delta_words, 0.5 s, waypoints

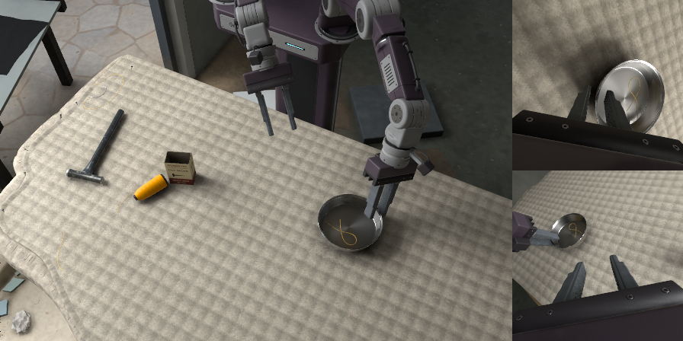R 20 994 854, 23 72 -65, -97 15 -18, 44. L 239 1119 694, -19 92 -35, -88 -32 -36, 26. Camera 1229, -3 81 59, 100 4 0

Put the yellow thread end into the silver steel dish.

R right 0 L right 1 up 8 away 2 tipaway 0 open 4
